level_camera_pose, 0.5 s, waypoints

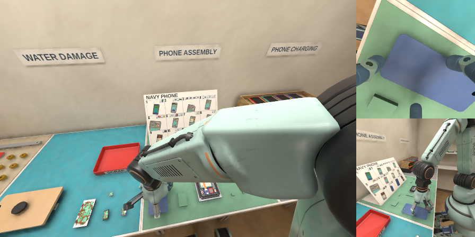R -79 541 162, 1 100 0, -16 0 99, 85, tips 0 -51 146, 44 25 147, -44 26 146. Base. Camera 576, 0 64 77, 100 0 0
R480635291501600500484500599085t500500500i500500500m500500500 B500500500

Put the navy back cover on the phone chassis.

R480636290500600501483499599086t500499500i500501500
